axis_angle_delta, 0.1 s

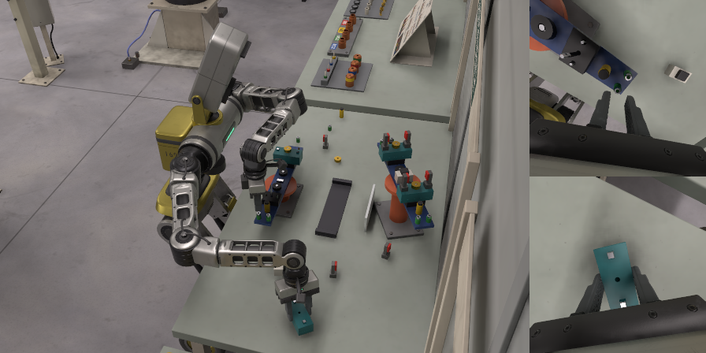R 477 -483 891, 9 -13 -99, -80 -60 1, 44. L 268 -194 996, 0 0 -100, 39 -92 0, 24. Base. Camera 743 -1414 2206, -26 72 -64, 95 30 -5

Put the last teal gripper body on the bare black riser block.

right position: -0.9 1.7 4.5; rotation: 0.15 -0.10 0.98 2.6; gripper: 3.4
left position: 0.5 1.6 3.5; rotation: -0.01 0.02 1.00 1.8
